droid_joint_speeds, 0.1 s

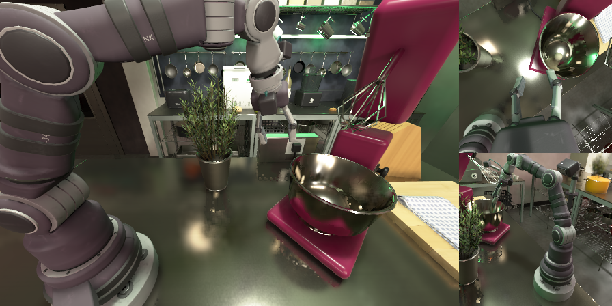R joints 46 24 25 63 3 68 -56, 330 -153 286, 46 -4 -89, 41 -88 25, 42. Camera 65 -278 411, 62 60 -51, 69 -72 0

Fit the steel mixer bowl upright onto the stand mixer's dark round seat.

done
